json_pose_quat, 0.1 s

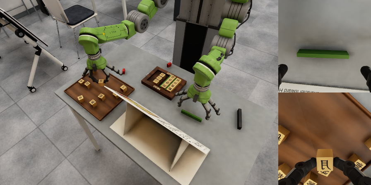R 536 -285 84, 0 0 -100, -50 87 0, 126, tips 18 -99 131, 18 104 128, -18 19 147, -18 -19 147. L 461 205 63, 0 0 -100, 4 100 0, 126, tips 18 99 131, 18 -103 128, -18 -67 147, -18 67 147. Base. Camera 986 283 782, -51 -38 -77, -53 85 -6
{"right": {"position": [0.536, -0.285, 0.084], "rotation": [0.001, -0.257, 0.967, 0.000], "gripper": 0.126, "thumb": [0.018, -0.099, 0.131], "index": [0.018, 0.104, 0.128], "middle": [-0.018, 0.019, 0.147], "ring": [-0.018, -0.019, 0.147]}, "left": {"position": [0.461, 0.205, 0.063], "rotation": [0.002, -0.020, -1.000, 0.001], "gripper": 0.126, "thumb": [0.018, 0.099, 0.131], "index": [0.018, -0.103, 0.128], "middle": [-0.018, -0.067, 0.147], "ring": [-0.018, 0.067, 0.147]}, "base": [0.000, 0.000, 0.000]}

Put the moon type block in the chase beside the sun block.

{"right": {"position": [0.507, -0.260, 0.084], "rotation": [0.000, -0.401, 0.916, 0.000], "thumb": [0.018, -0.100, 0.131], "middle": [-0.018, 0.011, 0.144], "ring": [-0.018, -0.011, 0.145]}, "left": {"middle": [-0.018, -0.067, 0.146], "ring": [-0.018, 0.068, 0.147]}}
